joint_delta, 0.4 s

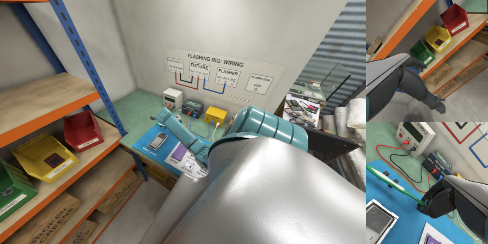R joints 14 18 14 93 -21 -95 69, 409 -511 67, 1 0 -100, 1 -100 0, 8, tips 15 35 124, 21 57 125, 4 59 125. L joints 61 40 -60 126 37 -98 67, 455 150 251, 0 0 -100, -100 0 0, 96, tips 15 12 123, 21 -106 124, 4 -106 125. Torso joints 382. Base. Head -59 43. Camera 87 -71 644, 37 -62 -69, -86 -52 0

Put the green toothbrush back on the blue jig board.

R483515524484517530491492t502518494i499488495m501496498
